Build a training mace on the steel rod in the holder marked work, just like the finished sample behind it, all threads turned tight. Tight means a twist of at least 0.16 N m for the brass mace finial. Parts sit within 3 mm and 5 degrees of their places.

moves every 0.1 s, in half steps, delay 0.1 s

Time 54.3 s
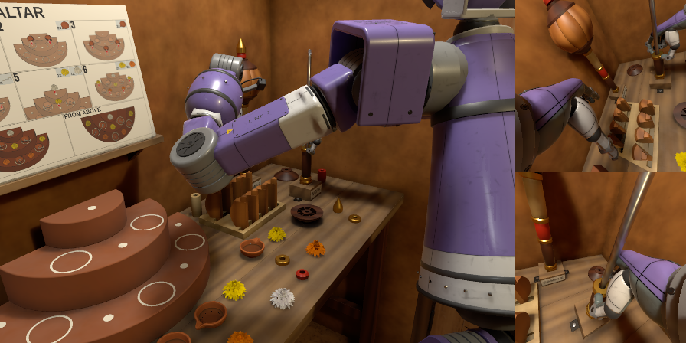C522 R540602543464593498485496599019t517524606i517570608m506545562r490543556e631554489 L484576499500600500511500401096t515512623i521394624m504394625r487393622e476559408

Rt500498500
Rt500498500i500501500
Rt500497500i500502500
Rt499495501i499506500m500500502r500499501
Rt498494501i499506500m500499506r500499505 Le497492497
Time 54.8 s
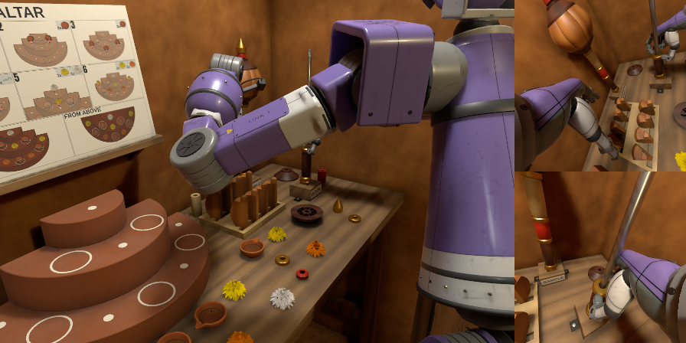C522 R540602543464593498485496599023t517521606i517573608m506545563r490543556e631554489 L484576499500600500511500401096t515512623i521394624m504394625r487393622e476559408

Rm500498507r500497506 Le487470488
Rt500498500m500499507r500498507 Le478448480
Rm500500506r500499505 Le477436478
Le480436481
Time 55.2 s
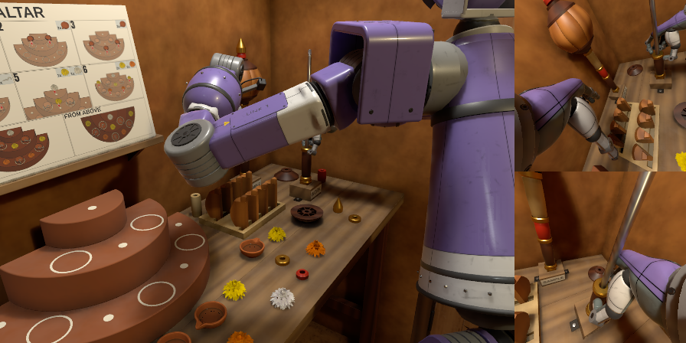C522 R540602543464593498485496599030t516516607i516578608m506543570r490540562e631554489 L484576499500600500511500401096t515512623i521394624m504394625r487393622e473553406

Rr500500502 Le484440485
Rm500500501
hold
hold
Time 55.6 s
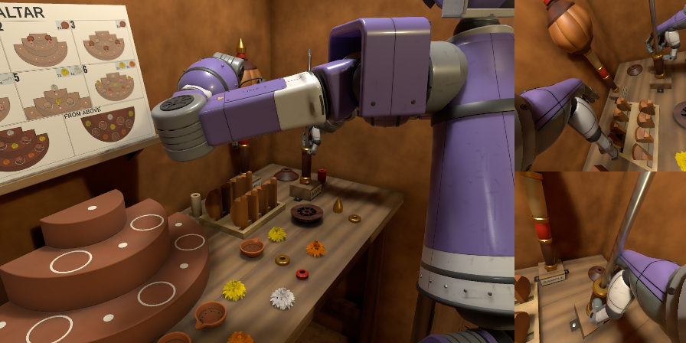C522 R540602543464593498485496599030t516516607i516578608m506543574r490540566e631554489 L484576499500600500511500401096t515512623i521394624m504394625r487393622e470542403

hold
hold
Li499500500m500507500r500502500
Li497500500m500533494r500520501
Li495500500m501555473r501551487
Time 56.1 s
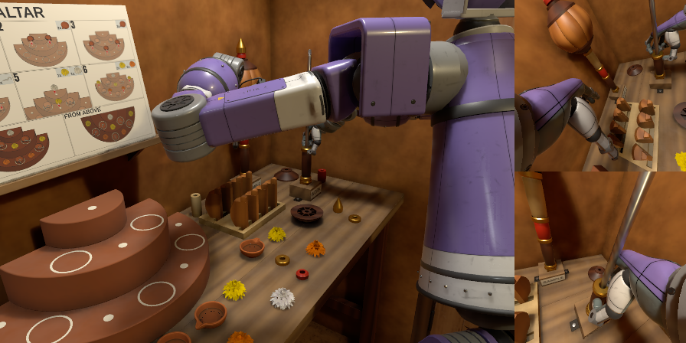C522 R540602543464593498485496599030t516516607i516578608m506543574r490540566e631554489 L484576499500600500511500401096t515512623i521394624m504399625r487395622e470542403

Li495500500m502550457r502562457
Lm502527461r502541447
Lr502515463
Lm500502493r501502488
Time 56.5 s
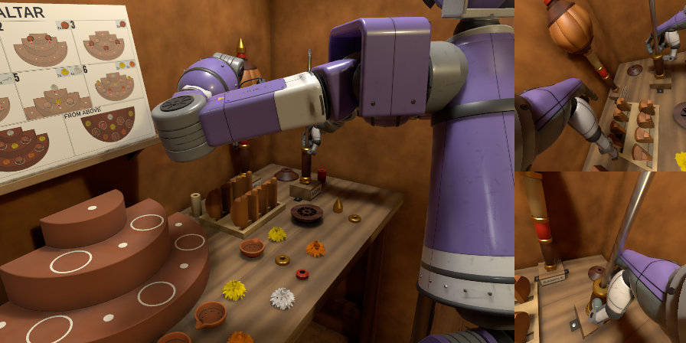C522 R540602543464593498485496599030t516516607i516578608m506543574r490540566e631554489 L484576499500600500511500401072t515512623i515395624m506455582r489460575e470542403

Lm500501495r500500494
Lr500499496
R506498500 L507502501t500496501i500509502m500500497
R524488503 L527506506501494496500t500491502i500515502
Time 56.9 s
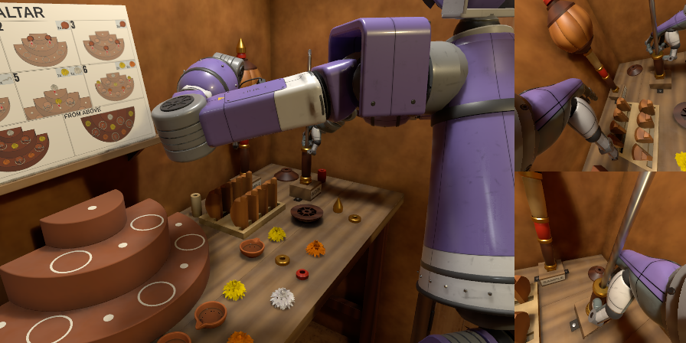C522 R540602543464593498485496599030t516516607i516578608m506543574r490540566e631554489 L484576499500600500511500401072t515512623i515395624m506457575r490460566e470542403

R547480506 L553512511503488491500t500489501i500516497
R570474508499504501500 L583518517502482486500t500488500i500512492e504520534
R585480500499510501500 L601524521502478483500t500490496i500510485e517564552
R593500483499520501500 L610524526505476483500t500490490i500506489
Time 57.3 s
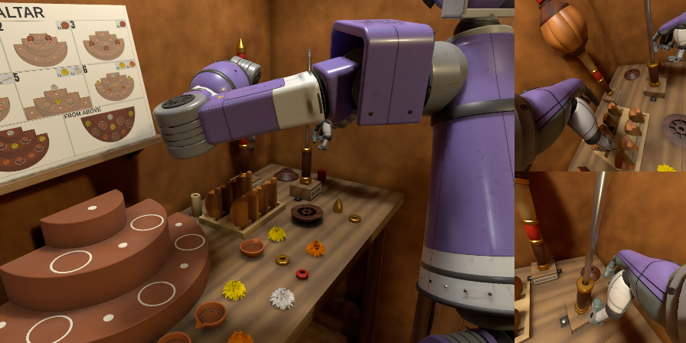C522 R554597544463593500488496599030t516516607i516578608m506543574r490540566e645553490 L500580502509600502524499403045t515496624i515417617m506456575r490460566e471547409

R592520466496528502500e582522483 L607524526507476484500t500488483i500503492
R595534457496536502500e578528475 L608526528508476483500t501488491i500504499m500500499
R595536454497538503500e573530469 L607526529508476483500t499503502i500500499m501500500
R596538453497538503500e568530465 L609528530508476483500t500500498i501501498
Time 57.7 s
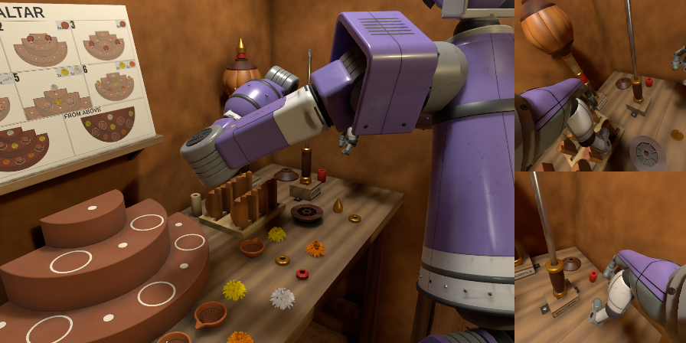C522 R571602537462592506509497600030t516516607i516578608m506543574r490540566e657557487 L521584507519598508538500408030t516484611i515422610m506456574r490460566e478561420

R595538454497538503500e564528464 L606530530508476483500t500494497i501506498m500500499r500500499
R592538455499538501500 L604530535509476484500t499500497i500500499m499500500
R593540453499538501500 L603534539511476485500t500500496i500499499r500501500
R593538453499538501500 L600534542511476485500r500500501
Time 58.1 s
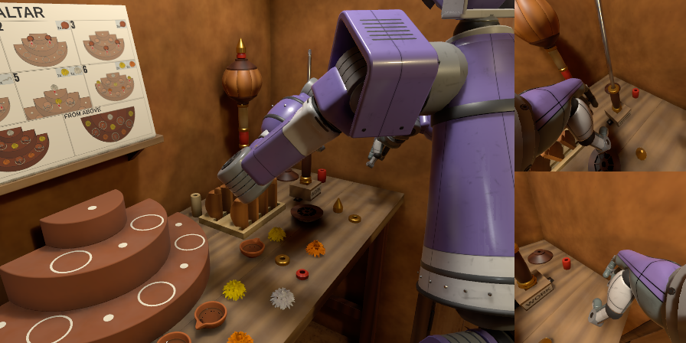C522 R593610527463592516538499592030t516516607i516578608m506543574r490540566e675565477 L546591515529593520556500417030t515485610i516423608m506456574r490460566e499580436

R596540453497538500500e552516456 L598536545511474485500
R592536455497536500500e548508457 L592538551512474487500
R592538455499536501500e547508456 L590542556514476485500
R591538456500538500500e545508455 L583544564515476487500
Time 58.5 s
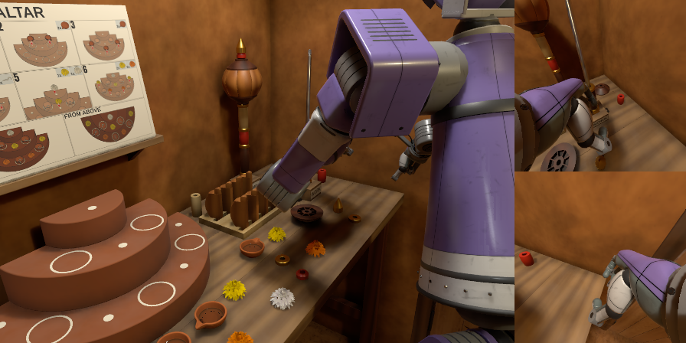C522 R611617518467592524559500581030t516516607i516578608m506543574r490540566e683567469 L564598525534589532569500427030t516484607i516422607m506456574r490460566e514587442

R585534459499534499500 L570548571514476488500
R570526467499528499500 L557550583515476490500e577500531
R547520476500520500500 L536552591514478491500e563492535
R524512486 L509552599512482493500e551484537
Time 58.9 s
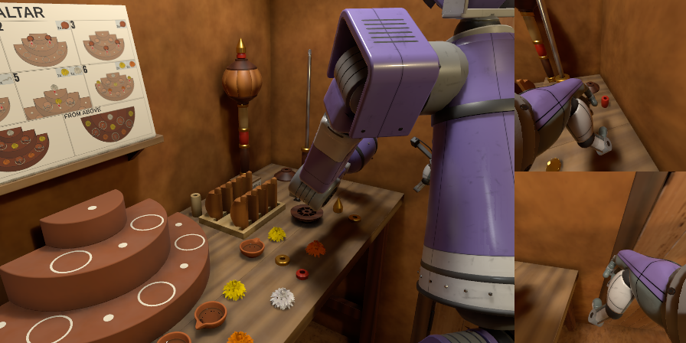C522 R628624510474591531577500564030t516516607i516578608m506543574r490540566e692568459 L579608544534581548581500442030t516484607i516422607m506456574r490460567e536589450

L479550598510484493500e535478538
L449540592508488494500e513472536
L429538587506492497500e500468538
L419538578e493466537
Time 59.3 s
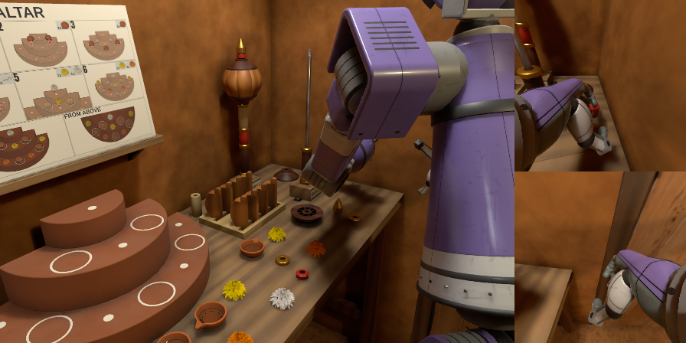C522 R629624510474591531577500563030t516516607i516578608m506543574r490540566e693568458 L574616562533577554586500448030t516484607i516422607m506456574r490460567e541585456

L424542561e493468531
L445548539
L468548519
L485532505
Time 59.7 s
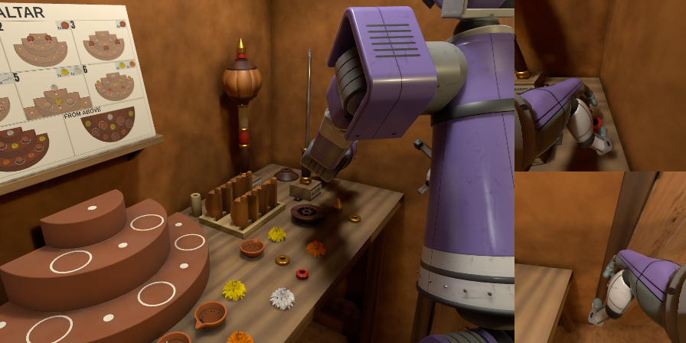C522 R629624510474591531577500563030t516516607i516578608m506543574r490540566e693568459 L562626573532577555586500449030t516484607i516422607m506456574r490460567e541578463

hold
L496502499
hold
hold
L499518501501500499500t500497499i500504500
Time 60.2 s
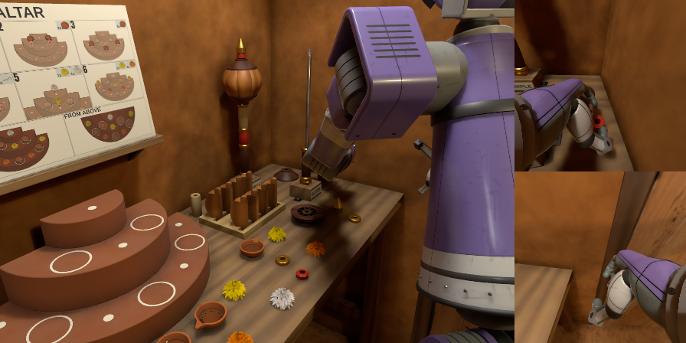C522 R629624510474591531577500564030t516516607i516578608m506543574r490540566e693568459 L561628573532577555586500449030t516484607i516422607m506456574r490460567e542578464

L499536501t500497500i500503500r500500499
L500542500t501489498i502510497m501500497r500500497
L499536499t500498500i500501500m501500500r500500499
L500524500t501493498i501507498m500500499r500500499
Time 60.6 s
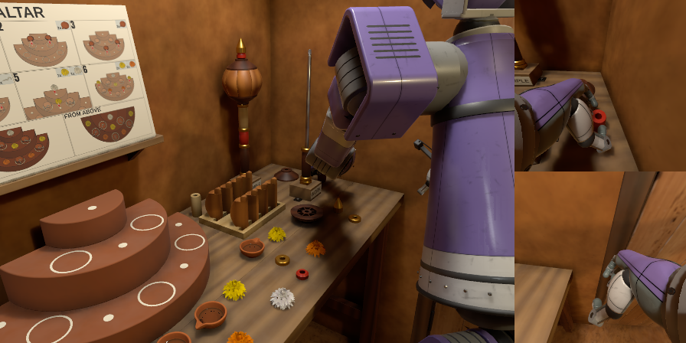C522 R629624510474591531577500563030t516516607i516578608m506543574r490540566e693568459 L560635573533576556586500449020t516477606i517429606m506456573r490460565e546577465

L500508500t500504501i499497502m500500502r500500502
L500500500
Lt500504501r500500501
Li500498500
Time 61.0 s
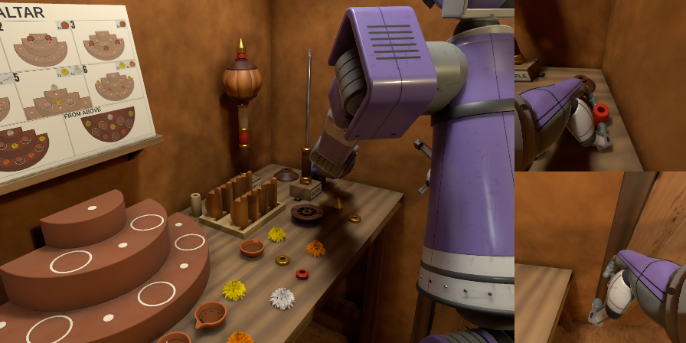C522 R629624510474591531577500564030t516516607i516578608m506543574r490540566e693568459 L560637573533576556586500449023t516480606i517427608m506456574r490460566e547577465

hold
Lt501494500i501506500
L500502500t501489500i501511500
Lt500498499i500502499m500500499
Lt499503500i500501500m499500500
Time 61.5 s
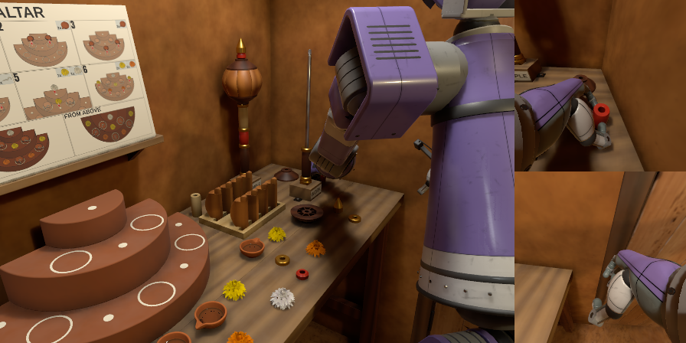C522 R629624510474591531577500564030t516516607i516578608m506543574r490540566e693568459 L560637573533576556586500449015t517475607i517432608m506456574r490460566e547576465

Lt500500499i501503499m500500499r500500499
Lt500496499i501507498m500500497r500500497
Lt500492498i501509497
Li501507497m500500497r500500497
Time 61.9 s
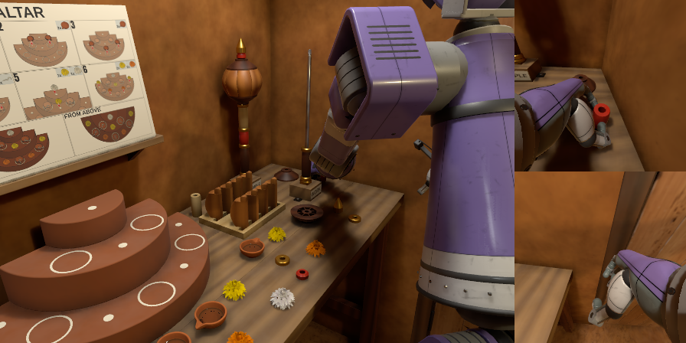C522 R629624510474591531577500564030t516516607i516578608m506543574r490540566e693568459 L560637573533576556586500449016t517476606i518433607m506456573r490460565e547576465

Lt501491497i502509497m500500497r500500497
L500488500500498500500m500500497
L500464500m500500497r500500497
L500434500500500500500m500500497
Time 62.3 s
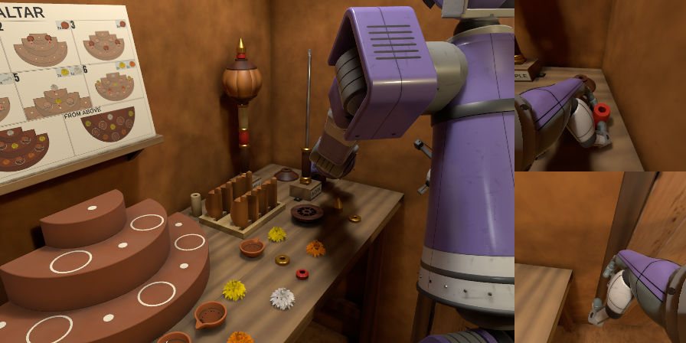C522 R629624510474591531577500564030t516516607i516578608m506543574r490540566e693568459 L560636573533576556586500450015t517475607i518433608m506456569r490460561e546577465

L503406500i501510496m500500497r500499497e457506490
L510390498500504500500
L520388497500508500500m500500497r500499498
L525386496500510500500
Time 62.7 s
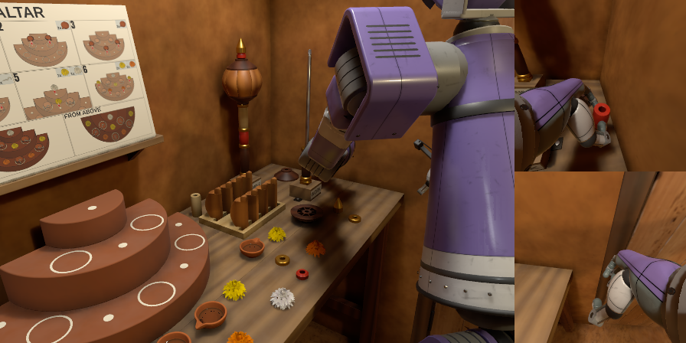C522 R629624510474591531577500564030t516516607i516578608m506543574r490540566e693568459 L561618573533576556586500449015t517475607i518433608m506456565r490459558e539578463

L528386496500512500500m500499498r500499499
L525388494500512500500e484474520
L520386491500512500500e482468522
L514384491500512500500e484464523
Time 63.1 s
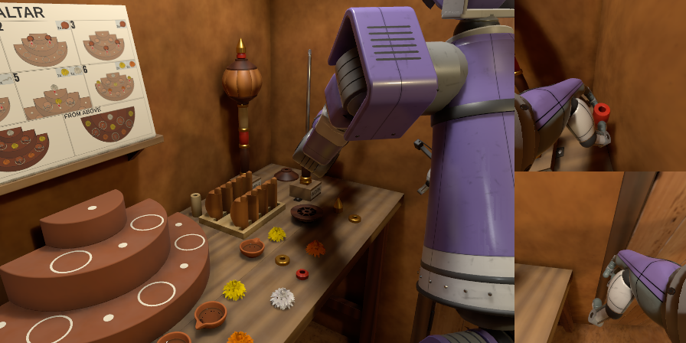C522 R629624510474591531577500564030t516516607i516578608m506543574r490540566e693568459 L567595572537576553582500443015t517475607i518433608m506456563r490458556e536575466

L510382490499514499500e485462525
L502384489499514499500e481456526
L495384487500512500500e467442529
L491386489500512500500e466436528
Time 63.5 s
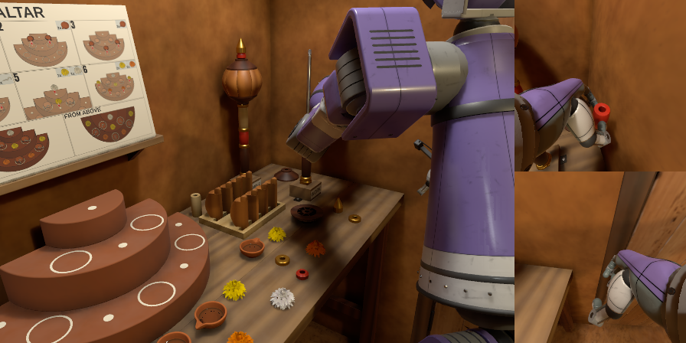C522 R629624510474591531577500564030t516516607i516578608m506543574r490540566e693568458 L569567569543576549576500434016t517475607i518433608m506455563r490458556e530564472

L488388486499514501500e475440526
L483384486500514500500e482440522
L478388485500512500500e482440519
L470388485500512500500
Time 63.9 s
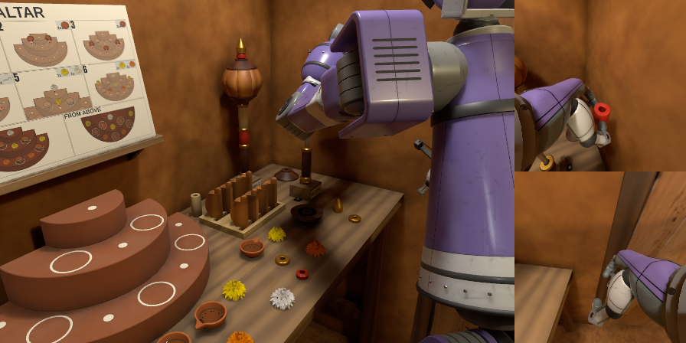C522 R629624510474591531577500564030t516516607i516578608m506543574r490540566e693568459 L567546566546576545570500428016t517475607i518433608m506455563r490458556e526554476

L466394484499512499500
L460394484500512500500
L456398483500512500500
L450416472500512500500
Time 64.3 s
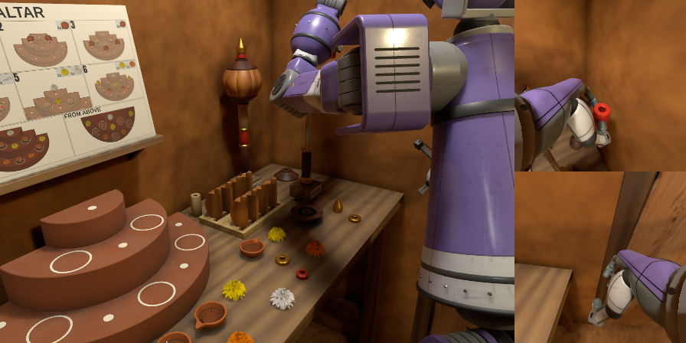C522 R629624510474591531577500564030t516516607i516578608m506543574r490540566e693568459 L560523563550576541563500423016t517475607i518433608m506455563r490458556e523541479

L445442457500514500500
L443472441500512500500
L441492428500512500500
L454516438500510500500e448530468
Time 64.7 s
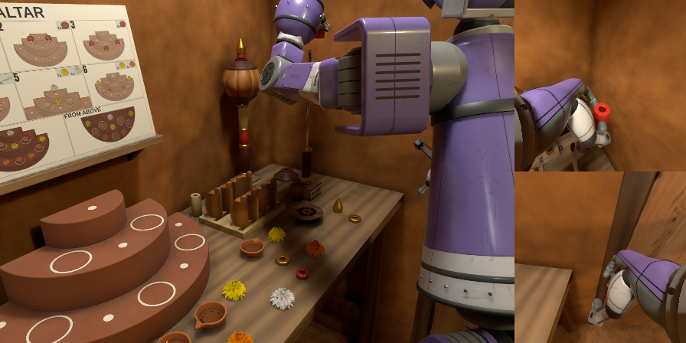C522 R629624510474591531577500564030t516516607i516578608m506543574r490540566e693568458 L547509552554576536555500417016t517475607i518433608m506455563r490458556e512537476

L472532460
L488534481
L498520496
hold
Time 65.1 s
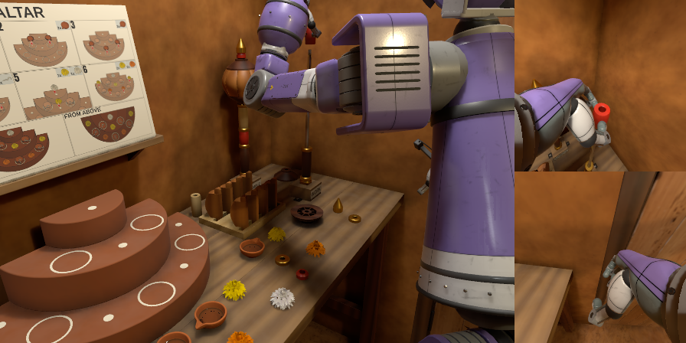C522 R629624510474591531577500564030t516516607i516578608m506543574r490540566e693568458 L541514544555576535552501415016t517475607i518433608m506455563r490458556e507542472

hold
hold
hold
L499502499500502500500
L499506499501502501500
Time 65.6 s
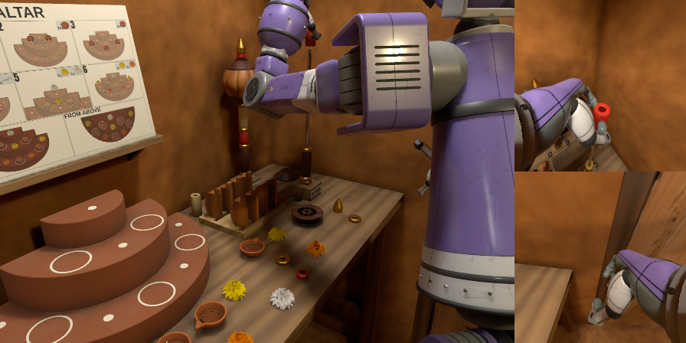C522 R629624510474591531577500564030t516516607i516578608m506543574r490540566e693568458 L542515544555576534552500415016t517475607i518433608m506455563r490458556e507542472

L497510497501502501500
L499510499t499493497r500499499
L499510501
L500510500
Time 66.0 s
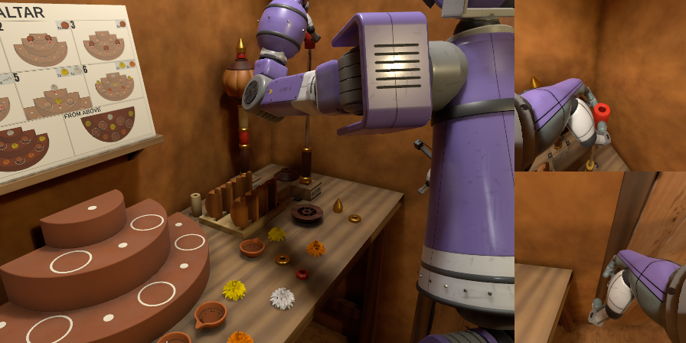C522 R629624510474591531577500564030t516516607i516578608m506543574r490540566e693568458 L541517544555576534551501414016t517475607i518433608m506455563r490457556e506544471

L500510500
L500510500
L500512500
L500512500
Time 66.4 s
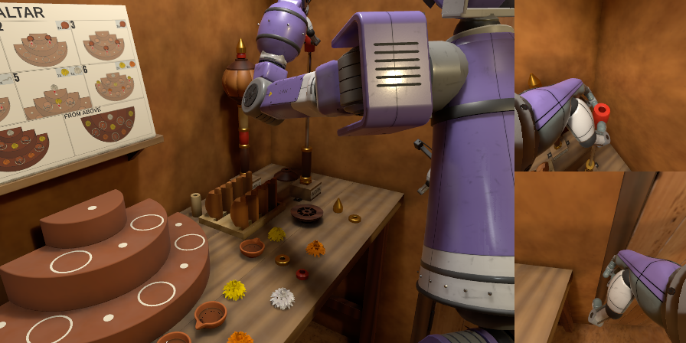C522 R629624510474591531577500564030t516516607i516578608m506543574r490540566e693568458 L541519544555576534551501414016t517475607i518433608m506455563r490457556e506546470

L500510500
L500510500
L500510500
L500510500
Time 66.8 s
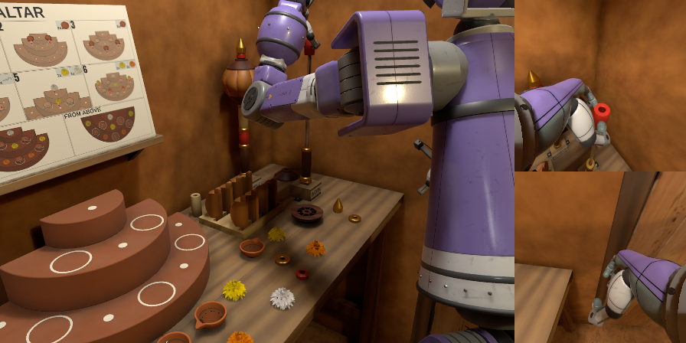C522 R629624510474591531577500564030t516516607i516578608m506543574r490540566e693568458 L541521544555576534551501414016t517475607i518433608m506455563r490457556e506547469

L500508500
hold
hold
hold
L500524500
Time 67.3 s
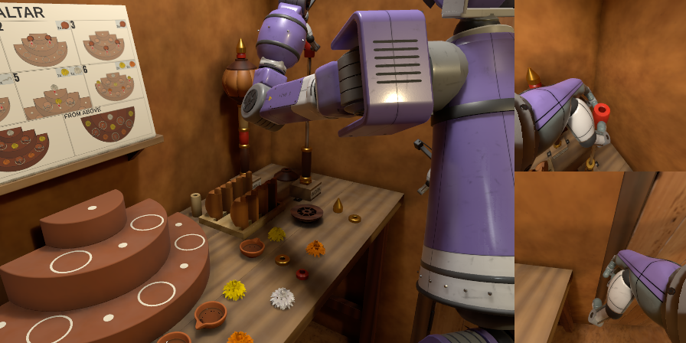C522 R629624510474591531577500564030t516516607i516578608m506543574r490540566e693568458 L541523544555576534551501414016t517475607i518433608m506455563r490457556e506549469

L500552500
L500584500
L500602500
L499616499
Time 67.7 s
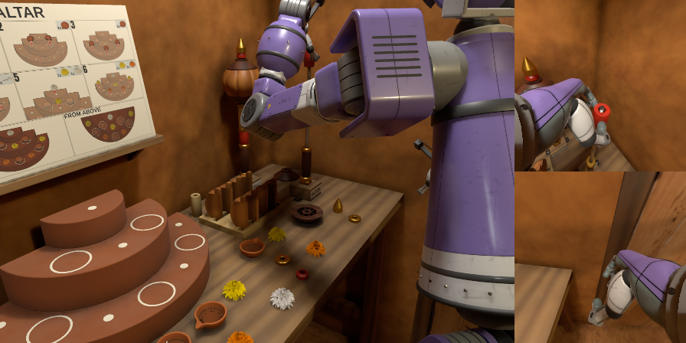C522 R629624510474591531577500564030t516516607i516578608m506543574r490540566e693568458 L541532544555576534551501414015t517475607i518433608m506455563r490457555e505556465

L499614499
L500616500
L500612500
L500614500e498550446
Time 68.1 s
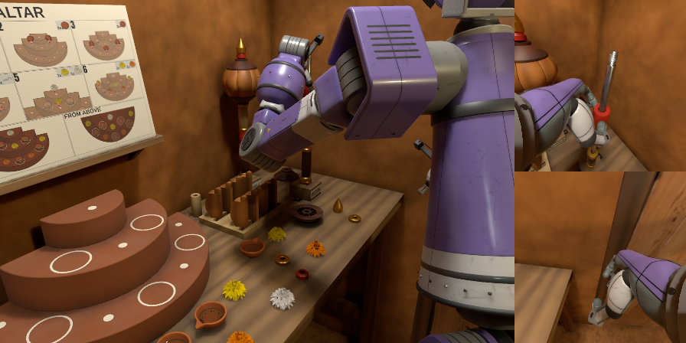C522 R629624510474591531577500564030t516516607i516578608m506543574r490540566e693568458 L541556544555576534551501414015t517475607i518433608m506455563r490457555e504571454

L500614500
L501612499
L501608499
L500586500
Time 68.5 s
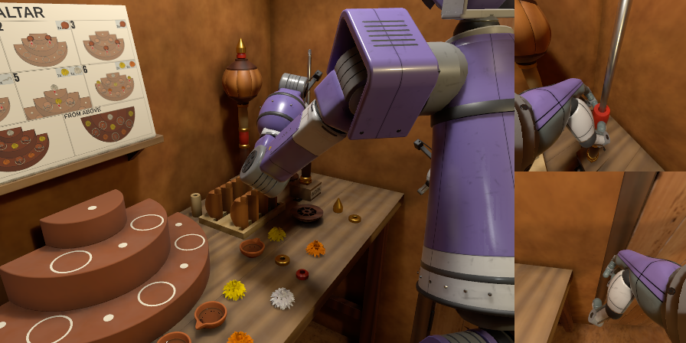C522 R629624510474591531577500564030t516516607i516578608m506543574r490540566e693568459 L541580544555576534551501414015t517475607i518433608m506455563r490457555e505580443

L499558499
L499528499
hold
hold
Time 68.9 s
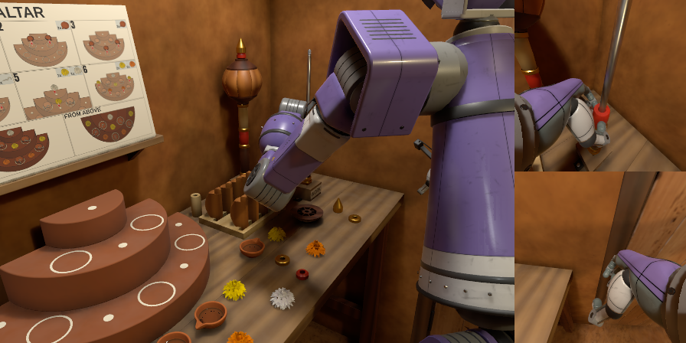C522 R629624510474591531577500564030t516516607i516578608m506543574r490540566e693568459 L541594544555576534551501414015t517475607i518433608m506455563r490457555e507585438

L500500500t500494498i501508497
L500502500t500498499i500503499
Lt500501500i500499500
Lt500502500
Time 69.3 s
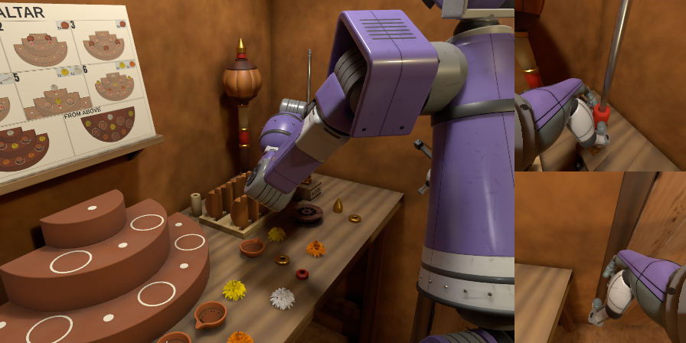C522 R629624510474591531577500564030t516516607i516578608m506543574r490540566e693568459 L541594544555576534551501414017t517475607i517432608m506455563r490457555e507585438

Lt499503500i500498500
Lt499503500i500498500
Lt499505500i499494500m500500502r500501502
L499498499t499507500i499491499m500501506r500501505
L483488489r500501505
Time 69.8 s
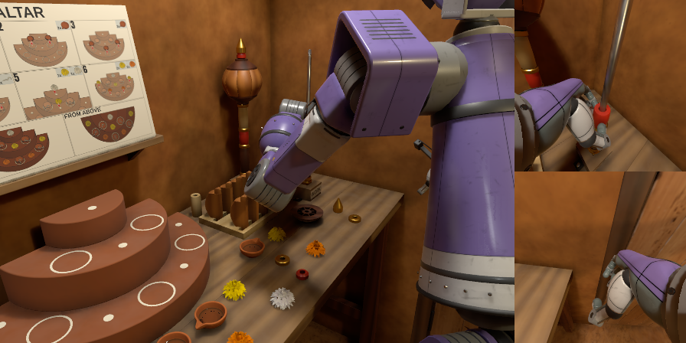C522 R629624510474591531577500564030t516516607i516578608m506543574r490540566e693568459 L541594544555576534551501414022t516479607i517429608m506455563r490457556e507585438

L464478477t500503500m500500506r500501505
L445472459499504501500m500500506r500501505
L439476445497512503500r500501504
L453492436496522507500m500500503r500501503
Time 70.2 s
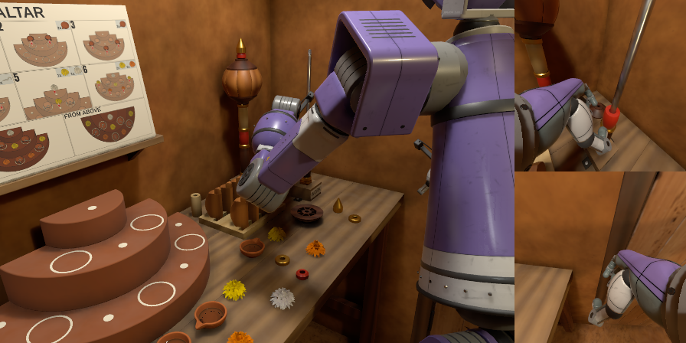C522 R629624510474591531577500564030t516516607i516578608m506543574r490540566e693568459 L534590539555576533550501414030t515484607i516422607m506456571r490459563e501583434

L474512432495532509500
L484522430495536511500
L486524430495538511500
L486522430496538510500e456458448
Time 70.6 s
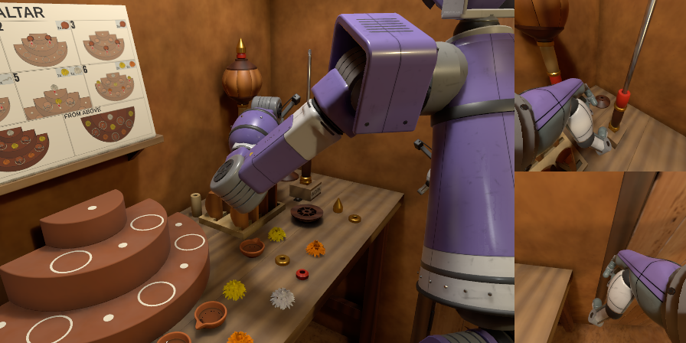C522 R629624510474591531577500564030t516516607i516578608m506543574r490540566e693568459 L527592524555581520532501405030t516484607i516422607m506456574r490460566e490577422

L486524427498538511500
L488524428498538511500
L488526428498538511500
L486524430500536511500
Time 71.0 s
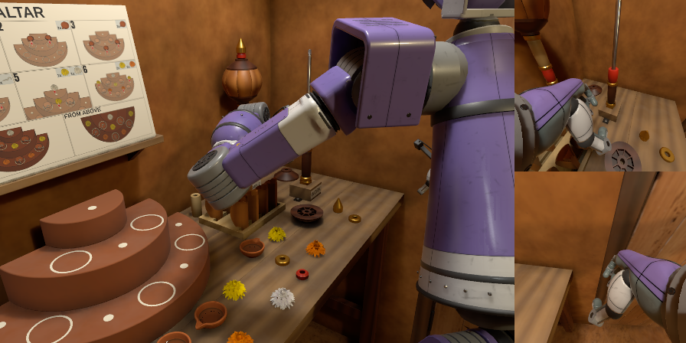C522 R629624510474591531577500564030t516516607i516578608m506543574r490540566e693568458 L524597509551586503505501400030t516484607i516422607m506456574r490460566e481568411

L486524427500536511500
L488524425500538511500
L486526424502538513500
L486526424503538511500
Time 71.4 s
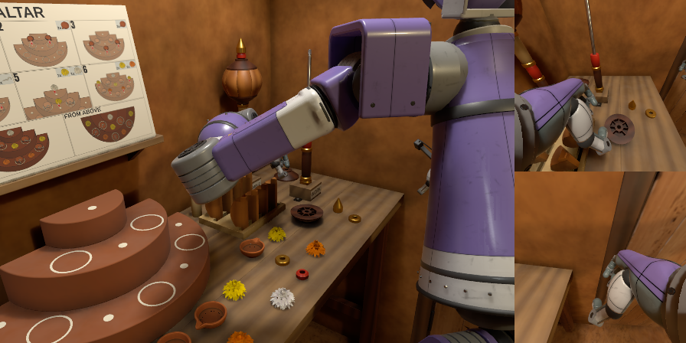C522 R629624510474591531577500564030t516516607i516578608m506543574r490540566e693568458 L521602493543590492478501402030t516484607i516422607m506456574r490460566e477561401

L486526424503538511500
L486526424505538510500
L486526421506538511500
L486528421506538511500
